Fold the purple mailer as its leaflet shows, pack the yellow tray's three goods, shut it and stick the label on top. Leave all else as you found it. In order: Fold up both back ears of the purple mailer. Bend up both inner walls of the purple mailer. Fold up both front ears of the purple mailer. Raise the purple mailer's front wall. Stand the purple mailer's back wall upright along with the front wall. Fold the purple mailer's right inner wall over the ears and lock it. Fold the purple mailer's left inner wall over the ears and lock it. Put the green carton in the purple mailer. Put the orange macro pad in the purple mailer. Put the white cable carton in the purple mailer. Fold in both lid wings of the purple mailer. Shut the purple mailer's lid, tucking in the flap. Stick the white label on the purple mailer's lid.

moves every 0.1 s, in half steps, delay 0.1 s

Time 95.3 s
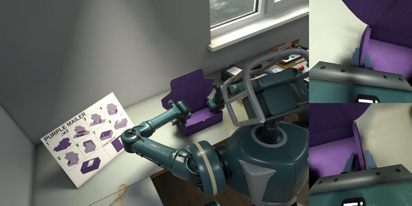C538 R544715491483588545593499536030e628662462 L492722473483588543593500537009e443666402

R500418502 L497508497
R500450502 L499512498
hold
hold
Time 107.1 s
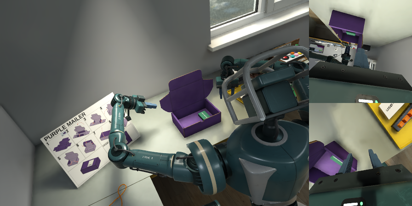C538 R568700493499600500598500480048e632653461 L467684474576557531462500593000e434665383

R618518524500560500500
R617520526500562500500
R615522526498562500500
R604532521498556500500
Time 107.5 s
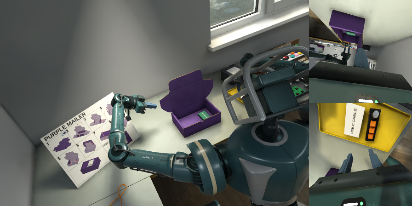C538 R594704498499600500579501438048e652656455 L467684474576557531462500593000e434665383

R588538519500546498500
R551526512500526498500
R516508504
R500500500
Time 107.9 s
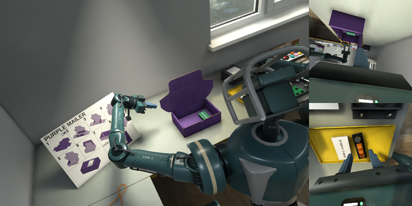C538 R609710501500600499558500419048e662660449 L467684474576557531462500593000e434665383

hold
hold
R498524500
R499548498
R499548498e500508500
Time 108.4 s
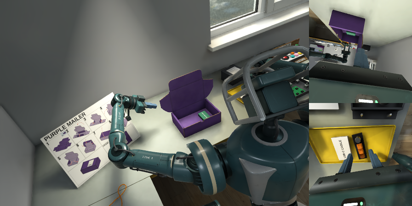C538 R609712501500600500559500419048e663661449 L467684474576557531462500593000e434665383

R500532500e502504499
R498524500
R500526500
R500518500
